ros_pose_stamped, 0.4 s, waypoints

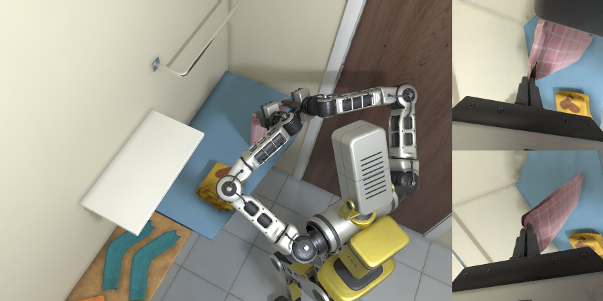R 518 -58 330, 76 14 -63, -64 6 -77, 2. L 527 55 329, 77 1 -64, -64 5 -77, 2. Base. Camera -145 624 1554, 43 -27 -86, -53 -85 0
right_pose: {position: {x: 0.5176, y: -0.0578, z: 0.3303}, orientation: {x: -0.640, y: 0.636, z: -0.245, w: 0.354}}
right_gripper: {position: 0.0021}
left_pose: {position: {x: 0.5267, y: 0.0550, z: 0.3294}, orientation: {x: -0.623, y: 0.657, z: -0.290, w: 0.310}}
left_gripper: {position: 0.0019}
base: {forward: 0.0000, left: 0.0000, turn_left: 0.000}

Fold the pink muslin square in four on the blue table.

right_pose: {position: {x: 0.5204, y: -0.0660, z: 0.3292}, orientation: {x: -0.700, y: 0.570, z: -0.211, w: 0.376}}
right_gripper: {position: 0.0000}
left_pose: {position: {x: 0.5076, y: 0.0464, z: 0.3292}, orientation: {x: -0.685, y: 0.594, z: -0.258, w: 0.334}}
left_gripper: {position: 0.0000}
base: {forward: -0.0001, left: 0.0001, turn_left: 0.000}
